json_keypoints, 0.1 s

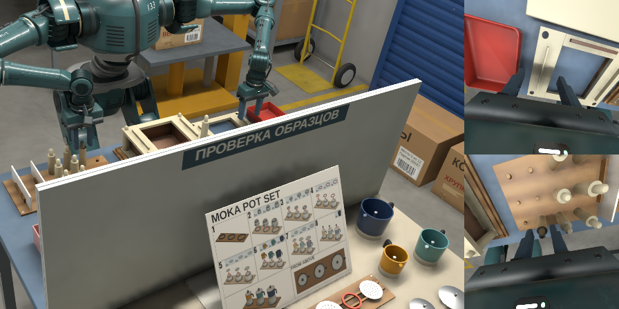R 296 -245 84, 0 0 -100, 1 -100 0, 33. L 334 363 61, 0 0 -100, 1 -100 0, 64. Base. Camera 1571 -776 1067, -61 54 -58, 58 80 14
{"right": {"points": [296.7, -245.6, 203.6, 295.9, -218.8, 83.6, 296.6, -271.7, 83.5]}, "left": {"points": [334.6, 363.9, 181.4, 334.9, 321.3, 61.5, 333.9, 405.6, 61.2]}, "base": [0.0, 0.0, 0.000]}

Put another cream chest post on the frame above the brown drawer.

{"right": {"points": [295.4, -245.4, 176.6, 294.9, -218.8, 56.6, 295.5, -271.7, 56.5]}, "base": [-0.1, 0.0, 0.000]}
